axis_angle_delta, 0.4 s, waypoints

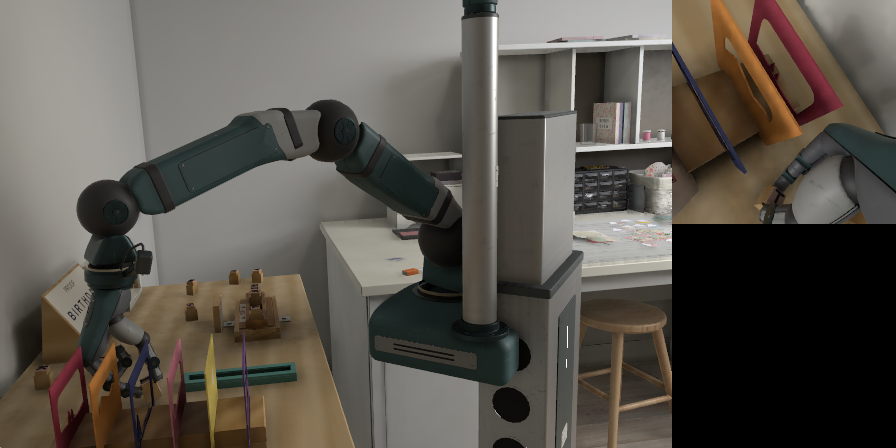R 273 560 852, -31 -45 -84, 45 71 -54, 7, tips 16 31 124, 16 62 125, 6 44 66. Base. Camera -362 1054 1204, 53 -83 -19, -85 -53 -4

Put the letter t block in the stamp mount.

position: 0.0 0.1 0.2; rotation: -0.31 -0.94 -0.12 0.1; gripper: 0.0; thumb: 0.1 0.8 -0.2; index: 0.1 -0.8 -0.2; middle: 0.0 0.0 -0.3
base: 0.0 0.0 0.0
